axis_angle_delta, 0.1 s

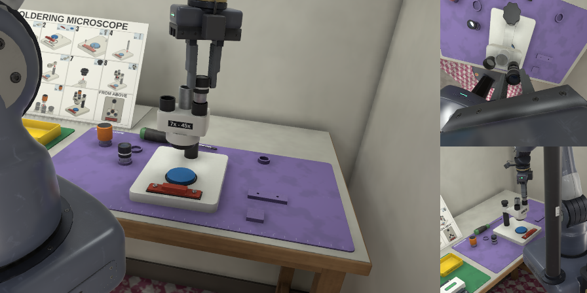R 441 13 1013, 0 0 -100, 82 -57 0, 27. Base. Camera -58 -331 1177, 78 46 -43, 54 -84 9

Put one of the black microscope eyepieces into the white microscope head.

position: 0.1 0.0 -0.9; gripper: 1.8
